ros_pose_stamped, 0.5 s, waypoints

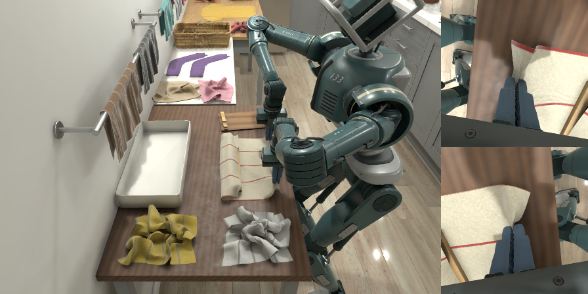R 282 -100 50, 3 0 -100, -100 0 -3, 2. L 285 145 50, 3 1 -100, 100 -1 3, 2. Base. Camera 457 972 819, 1 -80 -61, -100 0 -2
right_pose: {position: {x: 0.2820, y: -0.1002, z: 0.0500}, orientation: {x: -0.707, y: 0.707, z: -0.009, w: 0.013}}
right_gripper: {position: 0.0020}
left_pose: {position: {x: 0.2845, y: 0.1452, z: 0.0495}, orientation: {x: 0.709, y: 0.705, z: 0.012, w: 0.008}}
left_gripper: {position: 0.0022}
base: {forward: 0.0000, left: 0.0000, turn_left: 0.000}

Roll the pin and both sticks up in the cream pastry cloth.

right_pose: {position: {x: 0.3290, y: -0.1006, z: 0.1161}, orientation: {x: -0.706, y: 0.707, z: 0.026, w: -0.020}}
right_gripper: {position: 0.0000}
left_pose: {position: {x: 0.3279, y: 0.1450, z: 0.1152}, orientation: {x: 0.709, y: 0.705, z: -0.021, w: -0.026}}
left_gripper: {position: 0.0000}
base: {forward: -0.0002, left: -0.0002, turn_left: 0.000}
